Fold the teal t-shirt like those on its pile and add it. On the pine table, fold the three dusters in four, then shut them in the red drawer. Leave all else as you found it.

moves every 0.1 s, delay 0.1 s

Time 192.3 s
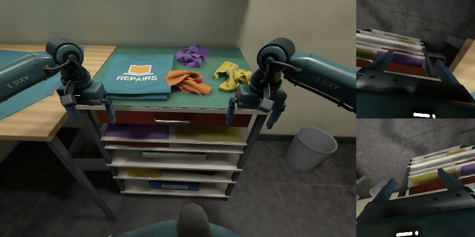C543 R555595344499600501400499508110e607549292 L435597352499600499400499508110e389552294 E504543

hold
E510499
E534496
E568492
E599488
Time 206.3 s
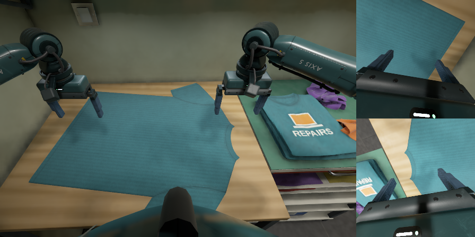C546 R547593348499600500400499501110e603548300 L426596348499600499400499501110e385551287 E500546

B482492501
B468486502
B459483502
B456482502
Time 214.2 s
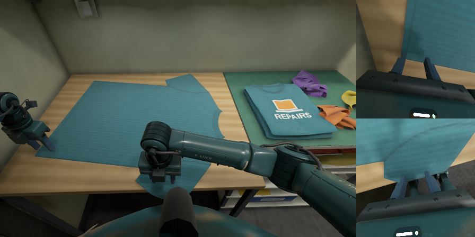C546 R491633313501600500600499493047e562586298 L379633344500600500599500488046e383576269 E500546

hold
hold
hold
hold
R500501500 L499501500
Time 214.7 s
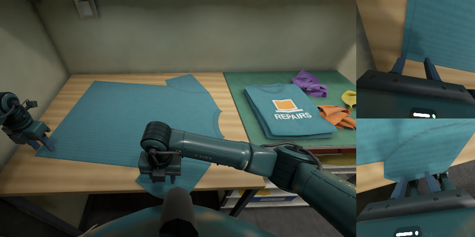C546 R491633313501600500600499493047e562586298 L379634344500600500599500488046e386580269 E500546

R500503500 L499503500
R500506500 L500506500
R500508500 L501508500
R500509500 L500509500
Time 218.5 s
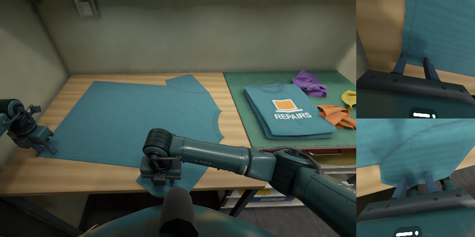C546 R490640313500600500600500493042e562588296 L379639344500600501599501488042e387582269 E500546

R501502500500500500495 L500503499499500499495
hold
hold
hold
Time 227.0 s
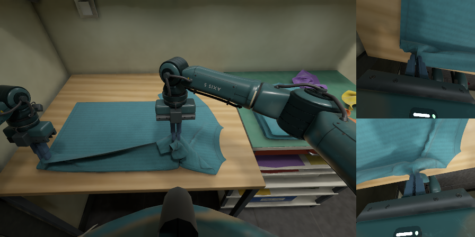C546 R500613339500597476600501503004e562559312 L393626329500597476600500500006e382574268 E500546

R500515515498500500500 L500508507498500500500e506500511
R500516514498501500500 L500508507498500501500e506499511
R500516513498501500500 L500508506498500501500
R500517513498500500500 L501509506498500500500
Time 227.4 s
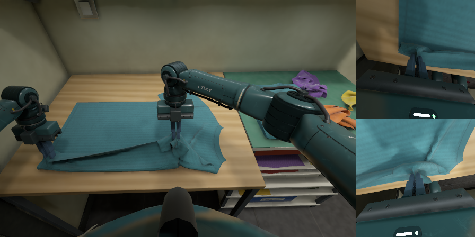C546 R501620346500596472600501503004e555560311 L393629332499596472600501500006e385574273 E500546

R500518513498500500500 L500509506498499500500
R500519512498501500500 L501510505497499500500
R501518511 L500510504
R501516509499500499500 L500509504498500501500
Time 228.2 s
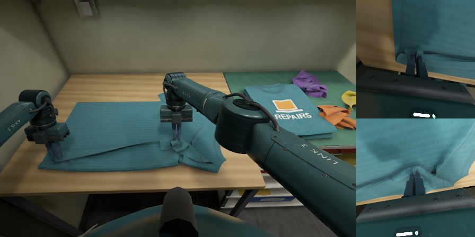C546 R501634353500594467600500502004e530560306 L393637336499594466600501501006e391576281 E500546

L500501500
hold
hold
R499498499e512502504 L500499498
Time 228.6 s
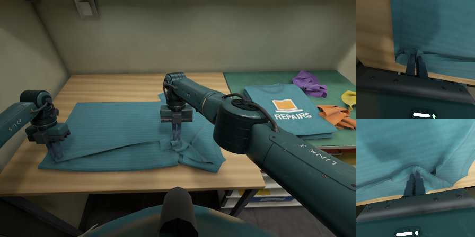C546 R501634354501594467600500502004e529560306 L393637336499594466600501501006e391576281 E500546

R499495495499500500500e531505508 L500497496499500500500
R501490487e545507512 L500493493497500500500
R501485480498500501500 L499488489496500500500
R501483478498501501500 L499487487496500500500e491492495
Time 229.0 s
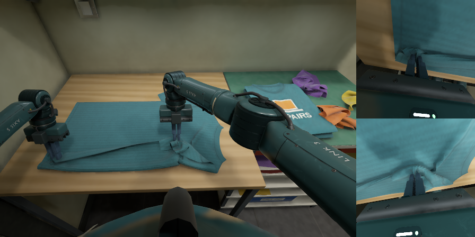C546 R501631351501594467600500502004e541562309 L393635334499593464600501501006e390576280 E500546

R501485480497501500500 L499489488496500500500e491491496
R500489485 L499491490496499499500e494493499
R500492488498500500500 L500494492495499499500e497494501
R500495491498500500500 L500496494495500500500e500496504
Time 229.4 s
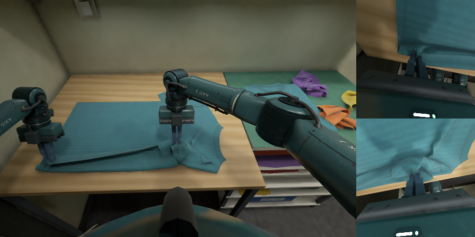C546 R501624343500593465600501501004e554563310 L393631329500591458600501501006e387573278 E500546

R500497495 L500498497496500500500e501496505
R500501499499500500500 L501500499496500500500e503496507
R500505502 L500502500495500500500e505497509
R500510504 L500505501495500500500e508499511
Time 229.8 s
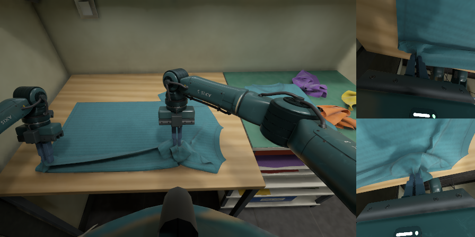C546 R501623340500593463600501501004e555563310 L393630328500588452600501502006e387571280 E500546

R500514506 L500508504496500500500e510500512
R500518509 L501511505496500500500e512499515
R500522512 L501513507496501500500e515498518
R500519512 L500511507497500500500
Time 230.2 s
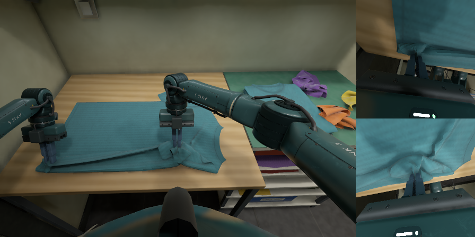C546 R501629343500593462600501501004e551565310 L393633329500584446600501502006e392570286 E500546

R500513509 L500508505498500500500
R500507505 L500504502
R500503502
R500501501
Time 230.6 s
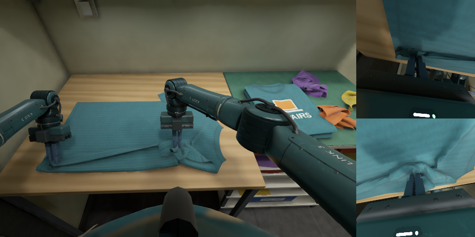C546 R501636347500593462600501501004e542565308 L393636331500582443600501501006e397570291 E500546

hold
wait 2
L500501501
L499502501
hold
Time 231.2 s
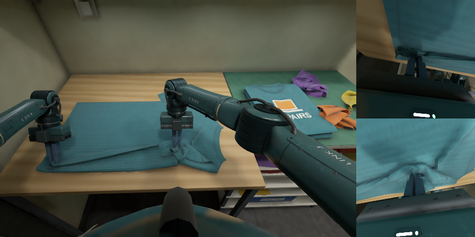C546 R501636347500593462600500501004e542565308 L393636331500582443600501501006e397570291 E500546

L500501501
hold
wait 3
R500500500500500500509 L500500500500500500497
hold
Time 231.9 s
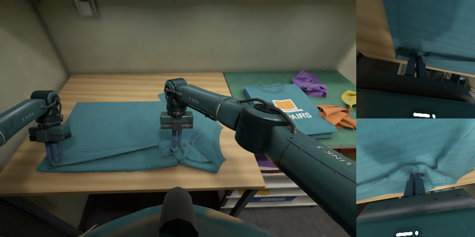C546 R501636347500593462600500501004e542565308 L393637332500582443600501501006e397570291 E500546

hold
L500501500500500500508
R500501500500500500510 L500501500499500500510
R500501500500500500506 L500501500499500500505
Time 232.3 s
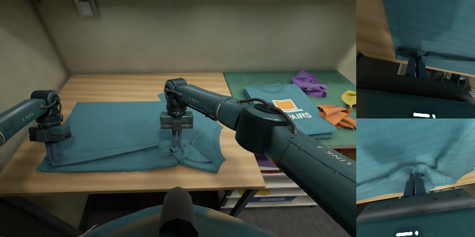C546 R501636347500593462600501501005e542565308 L393636331500582443600501501005e397570291 E500546

R500500500500500500506 L500500500500500500505
hold
L500501500
hold
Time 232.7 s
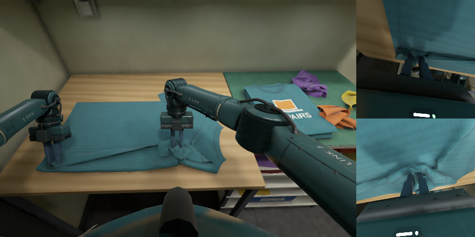C546 R501636347500593462600501501019e542565308 L393636331500582442600501501019e398570292 E500546

hold
hold
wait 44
R500500501500500500508 L500500500500500500508
hold
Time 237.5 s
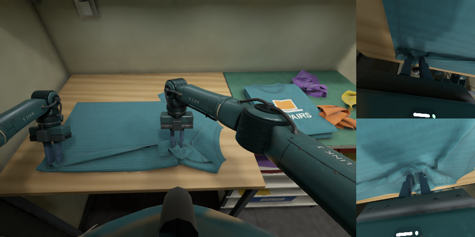C546 R501636347500593462600501501020e542565308 L393637331500582442600501501019e398570292 E500546

R500500500
hold
R500500500500500500507 L500500500501500500507
R500499500501500500500 L500500501502500500500
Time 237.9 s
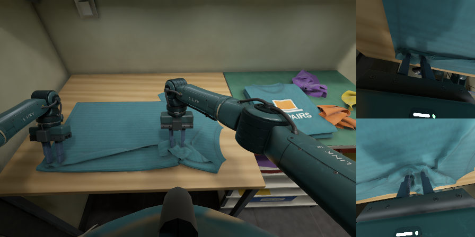C546 R501636347500593462600501501032e542565308 L393636332500582442600501501031e398570292 E500546

R500495501503500500503 L500496502504500500504
R502484504505500500500 L500483507507500500500
R503473507507500501503 L499473512510500500500
R504469508508500501500 L500470514511500500500
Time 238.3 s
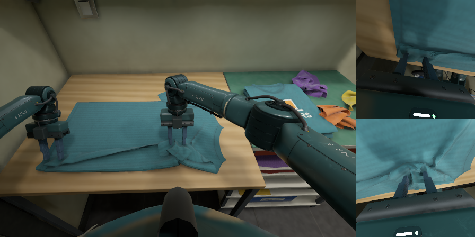C546 R502631348500595468600501501041e547564309 L393632334500586449600501501037e394569289 E500546

R505472508507499500500 L501472515511500500504
R509477509507500500500 L501477516512500500500
R513480510507500500500 L501481517512499500500
R518482510507500500500 L503483517512500500500
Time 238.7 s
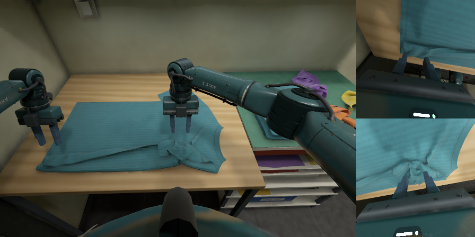C546 R505619352499598480600501501041e558559312 L393620340500594466600501501041e388564285 E500546

R522483510507500500504 L504484518512500500503
R527486510506500500500 L504486519512500500500
R530487512506500500503 L504488521512500500500
R534489513507500500500 L505490522512500500500
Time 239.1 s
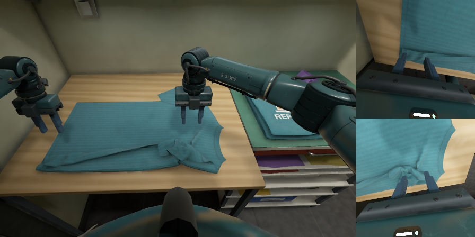C546 R516612357500600490600501501046e569555312 L395613349499599484600501501044e385561284 E500546

R534492512507500500500 L506492521511500500500
R527495509505500500500 L505495515508500500500
R516497505 L503498509505500500500
R507499502501500500500 L501500504
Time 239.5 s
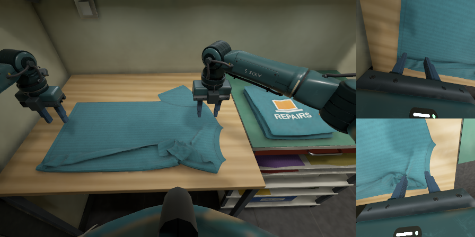C546 R529608361499600499600501501046e581553310 L397610357499600498600501501044e385560284 E500546

L500500501501500500500
R500500500 L500500500
hold
R499500499500500500503
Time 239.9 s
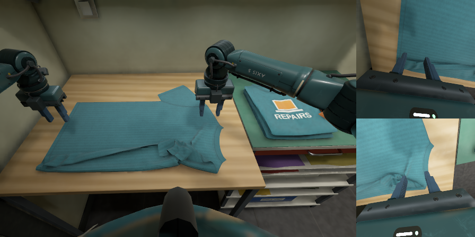C546 R530608361499600500600501501046e583552309 L397610357499600500600501501044e385561284 E500546

R497501494502500500500
R494501488504500500505
R490503479508500500500
R485505471511500500504
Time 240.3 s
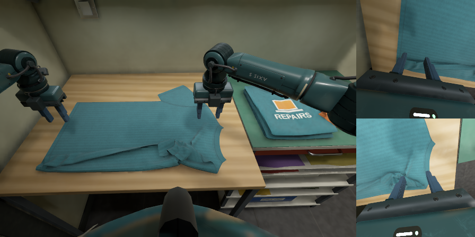C546 R528608358500600505600500501053e585553308 L397611357499600500600501501044e385561284 E500546

R483508469512501500500
R483510472512501500505
R483511476512500500500
R483512478512500500505
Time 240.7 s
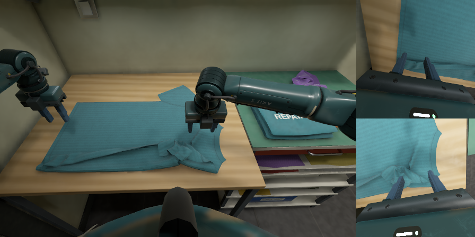C546 R520612345500597524600500500062e589556306 L397611357499600500600501501044e385561284 E500546

R482513481512500500500
R483515483512500500503
R483517486513500500500
R483519489513500500500
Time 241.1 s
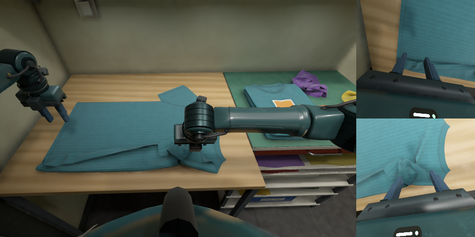C546 R512618337500591542600500500070e587561305 L397611357499600500600501501044e385561284 E500546

R484523492514500500500
R484525494513500500503
R488519496510500500500
R493511498506500500500
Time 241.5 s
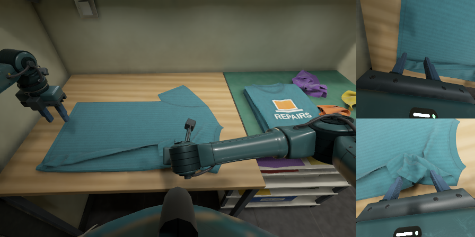C546 R505628333501581558600500500073e579570305 L397611357499600500600501501044e385561284 E500546

R497506499
hold
hold
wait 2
R501501500500500500497
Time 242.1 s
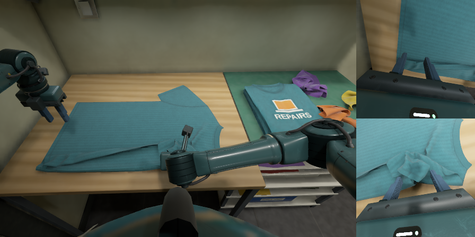C546 R504630333501579561600500499073e576572304 L397611357499600500600501501044e385561284 E500546

R502503500501500500488
R502507500
R503508500
R502506500
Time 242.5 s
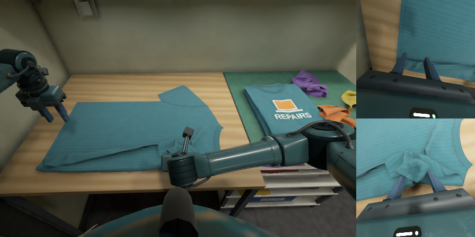C546 R505632333501578562600500499061e577573304 L397611357499600500600501501044e385561284 E500546

hold
hold
R500499500500500501490
R500500500500500501490
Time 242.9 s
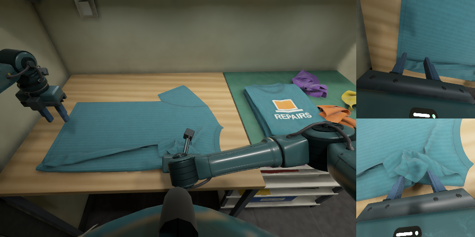C546 R505633333501578562600500499061e577574303 L397611357499600500600501501044e385561284 E500546

R500500500
hold
R500500500500500500493
hold
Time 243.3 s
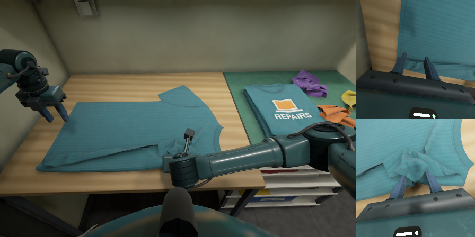C546 R505633333500578562600500499047e578574303 L397611357499600500600501501044e385561284 E500546

hold
hold
R500500500500500500490
R500500500500500500490
hold
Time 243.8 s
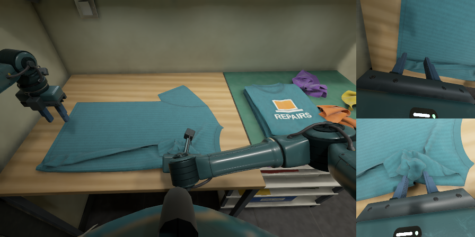C546 R505633333500578562600501499036e578574303 L397611357499600500600501501044e385561284 E500546

hold
R500500500500500500493
hold
hold
hold
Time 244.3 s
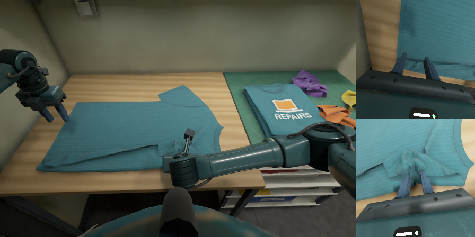C546 R505633333500578562600501499027e578574303 L397611357499600500600501501044e385561284 E500546

R500500500500500500490
R500500500500500500490
hold
hold
R500500500500500500493
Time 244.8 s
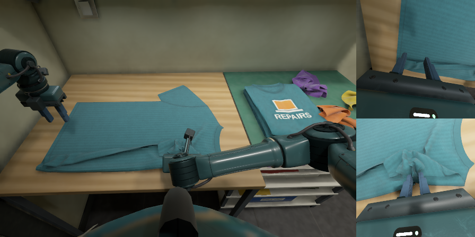C546 R505633333500578562600501499018e578574303 L397611357499600500600501501044e385561284 E500546

hold
hold
hold
R500500500500500500495
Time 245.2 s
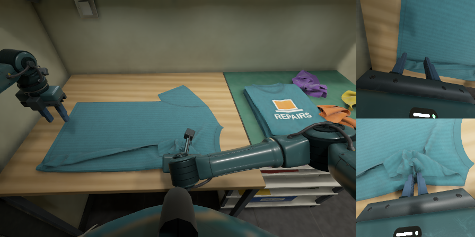C546 R505633333500578562600501499011e578574303 L397611357499600500600501501044e385561284 E500546

hold
hold
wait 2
R500500500500500500490
hold
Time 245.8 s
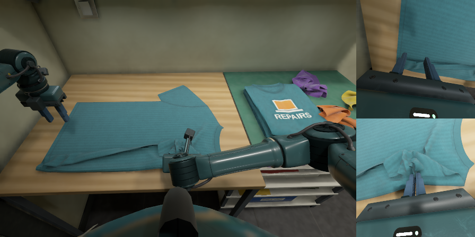C546 R505633333500578562600501499004e578574303 L397611357499600500600501501044e385561284 E500546

hold
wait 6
R500497500498500500500
R500492501496500499500
R501485502493500499500
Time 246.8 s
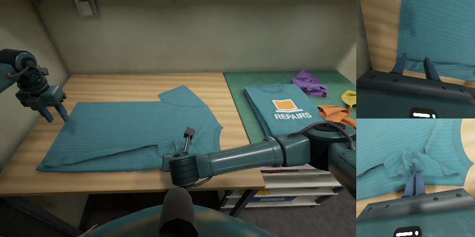C546 R505632333500580560600500499004e578573303 L397611357499600500600501501044e385561284 E500546

R501480502490500500500
R501477502489500500500
R501477503489500500500
R501477504489500500500
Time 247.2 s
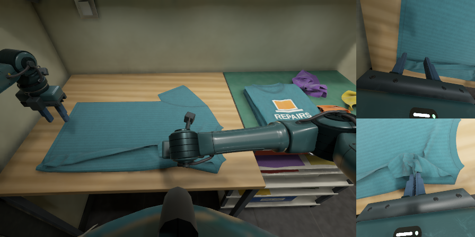C546 R505623334500588548600500500004e579568306 L397611357499600500600501501044e385561284 E500546

R501477504489501499500
R501477504489501499500
R500478505489500500500
R501478506488500500500
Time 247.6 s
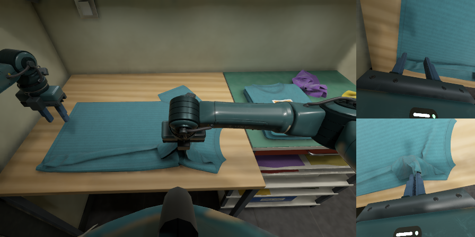C546 R506613336501594533600499499004e579562308 L397611357499600500600501501044e385561284 E500546

R502477507488500500500
R501477508489500500500
R501478508489500500500
R502478509489500500500
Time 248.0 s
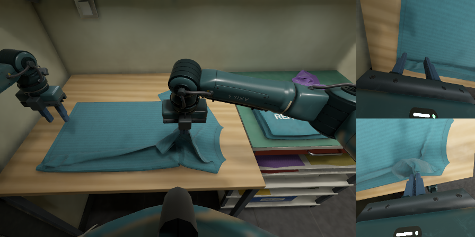C546 R507603339501599515600499500004e577556310 L397611357499600500600501501044e385561284 E500546

R502479509489501500500
R501484507492501500500
R500491504495500500500
R501496502
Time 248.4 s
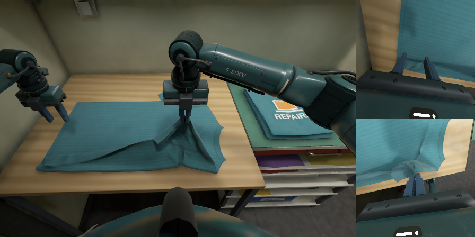C546 R507595342500600501600500499004e574552312 L397611357499600500600501501044e385561284 E500546

hold
R500500500
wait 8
R501500499 B501500500
R501500497 B503501500
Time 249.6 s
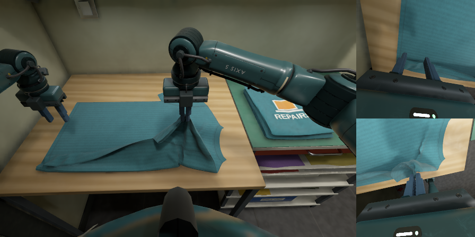C546 R507594343500600500600500500004e573551312 L397611357499600500600501501044e385561284 E500546

R501500496 B505501500
R502500495 B506502500
R502500493 B507502500
R502500491 B509502500
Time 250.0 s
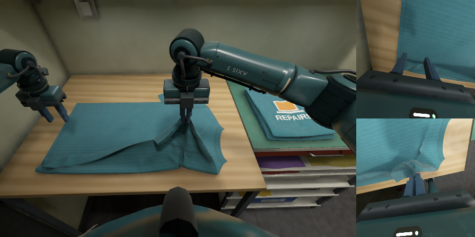C546 R508594341500600500600500499004e575552312 L397611357499600500600501501044e385561284 E500546

R503500490 B510502500
R503501489 B511503500
R503500488 B512503500
R503500487 B514504500
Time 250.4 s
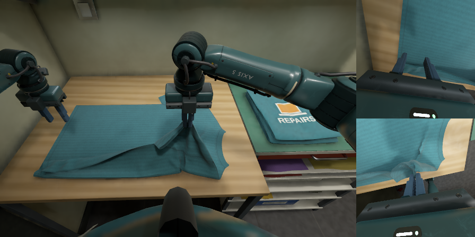C546 R509594336500600500600500499004e577552311 L397610357499600500600501501044e385561284 E500546

R504500486499500500500 B514504501
R504500486 B515504501
R504500485 B515504500
R504501485 B515504500
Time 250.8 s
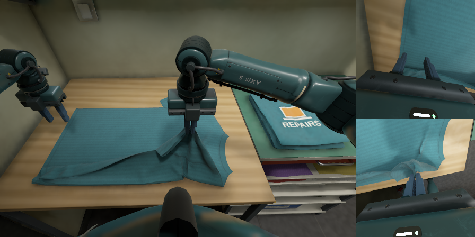C546 R511594330500600500600500499004e580553310 L397611357499600500600501501044e385561284 E500546

R504500484 B516504500
R504500485 B516504500
R504500486 B515503500
R504500485 B514503500
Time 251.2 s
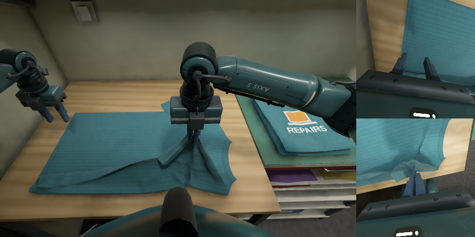C546 R512594323500600500600500499004e583554309 L397611357499600500600501501044e385561284 E500546

R504500486 B514504500
R503500487 B513504500
R502500488 B512503501
R503500489 B511502501
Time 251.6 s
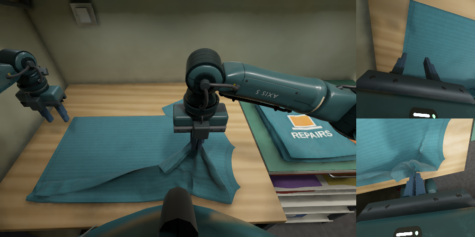C546 R514594317500600500600500499004e585555308 L397611357499600500600501501044e385561284 E500546

R504500490 B510502500
R503500492 B508502500
R501500493 B507502500
R501499494 B506502500
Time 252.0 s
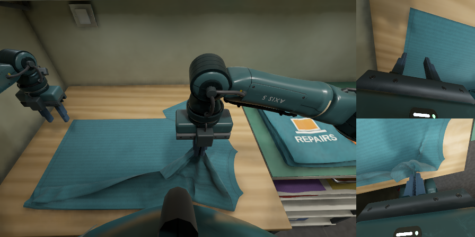C546 R515594313500600500600500499004e587556307 L397611357499600500600501501044e385561283 E500546

R501500496 B504501500
B502501500
hold
hold
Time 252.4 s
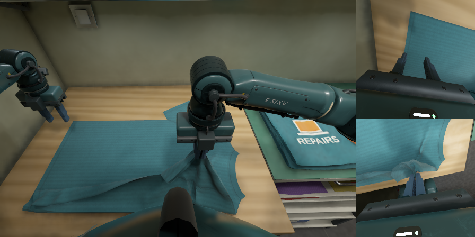C546 R515594311500600500600500499004e587556307 L397611357499600500600501501044e385561284 E500546

hold
hold
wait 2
R500502502499500500500
R501504506497500500500e503496500
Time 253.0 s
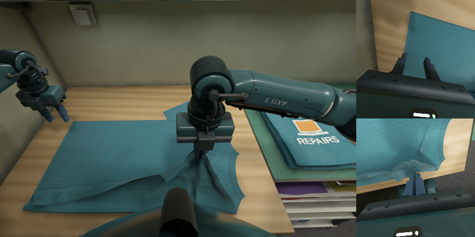C546 R515594311500600500600500499004e587556307 L397611357499600500600501501044e385561284 E500546

R501508511494500500500e503491501
R501512515492500500500e501496501
R501514516492501501500
R501514516492500501500
